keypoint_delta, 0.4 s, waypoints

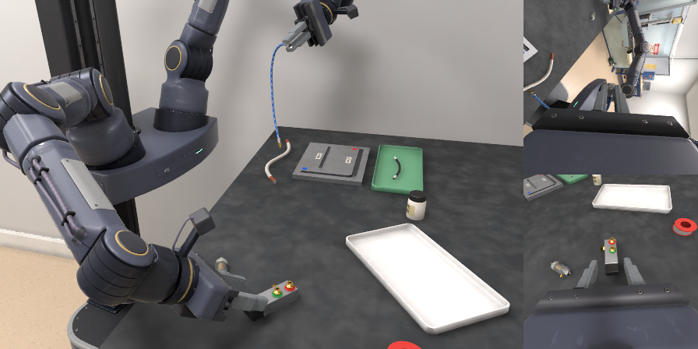R -30 457 556, 66 58 48, 58 0 -81, 48. L 65 193 1144, -63 41 -66, -40 -90 -18, 12. Camera 504, -1 43 90, 100 2 0

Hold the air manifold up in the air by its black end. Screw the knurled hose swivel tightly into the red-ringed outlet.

R503513502504500496497501506 L500500500505510502495489498
